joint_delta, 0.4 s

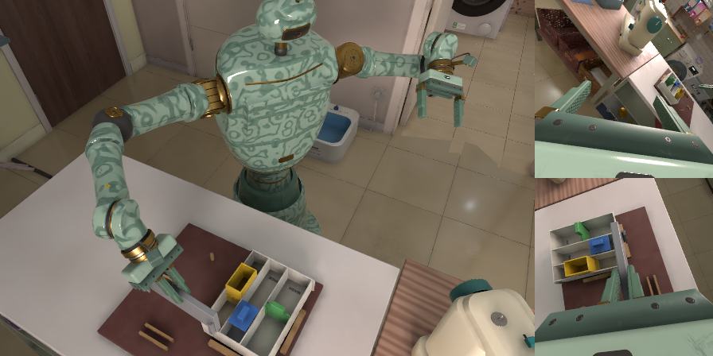R joints -39 118 45 67 -68 71 -61, 622 -484 164, 48 30 -82, 54 -84 1, 14. L joints 50 72 0 131 113 -87 -113, 483 289 263, 73 -44 -53, -29 -89 35, 110. Torso joints 246. Base. Camera 1062 -475 921, -63 28 -72, 42 91 -2

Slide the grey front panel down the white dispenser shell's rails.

R564510497675439440704486 L500501501500501500500500
